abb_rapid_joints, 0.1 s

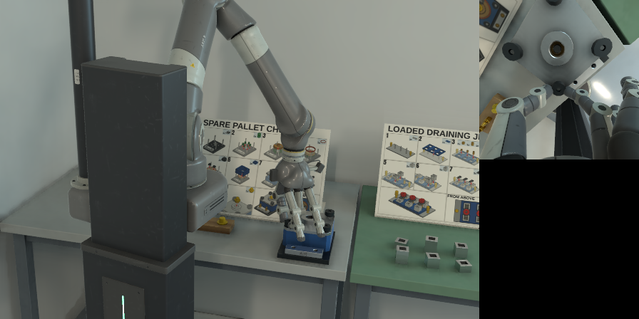R joints -21 36 -60 140 49 43 29, 338 -188 846, -1 1 -100, -61 -79 0, 20, tips 0 -24 176, 30 114 165, 0 19 177, -30 114 165. Torso joints 742. Base. Camera -1125 -732 1575, 85 41 -34, 44 -90 3
MoveAbsJ [-21.2,36.3,-60.4,140.3,48.8,42.6,28.6], vmax, fine, tool0;
g_MoveTo 19.6;
Set_thumb [0.0,-24.2,175.5];
Set_index [30.3,114.3,165.0];
Set_middle [0.0,18.7,177.5];
Set_ring [-30.3,114.1,165.4];
Set_torso [741.9];
Set_base [0.0,0.0,0.0];

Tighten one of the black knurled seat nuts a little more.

MoveAbsJ [-23.7,39.3,-63.5,140.0,51.7,45.6,40.9], vmax, fine, tool0;
g_MoveTo 0.0;
Set_thumb [0.0,3.8,162.9];
Set_index [30.3,106.3,170.0];
Set_middle [0.0,-21.4,155.6];
Set_ring [-30.3,106.2,170.4];
Set_base [-0.2,0.0,0.0];
